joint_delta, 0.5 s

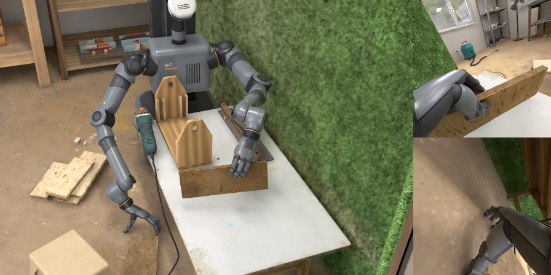R joints 21 42 -37 67 90 -36 -95, 592 -292 8, 41 -8 -91, 24 97 2, 96, tips 16 -24 116, 31 120 113, 6 123 114, -19 119 114. L joints 76 32 -47 58 74 -54 23, 797 49 463, 4 -38 -92, -95 29 -16, 10, tips 17 -31 124, 25 -58 124, 6 -56 123, -13 -55 121. Torso joints 26. Base. Camera 2218 -428 1711, -78 20 -59, 24 97 1

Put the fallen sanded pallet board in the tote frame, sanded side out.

R433542506591492511513500t500508505i500495503m500497502r500499501 L500500501500501500500490t504465484i498520490m500515492r500504499 B500500500
